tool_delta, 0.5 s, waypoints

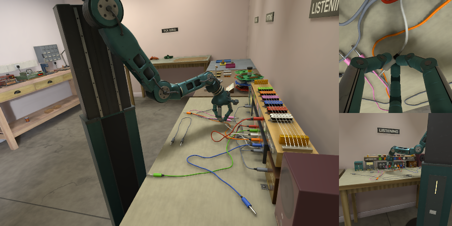R 234 454 955, 5 100 5, -99 5 -10, 8, tips 0 -17 153, 9 5 148, -9 5 150. Base. Camera 505, -4 38 92, 100 10 0

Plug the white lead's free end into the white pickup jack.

R505507535501500502492t500521489i486491489m519489487 B500500500
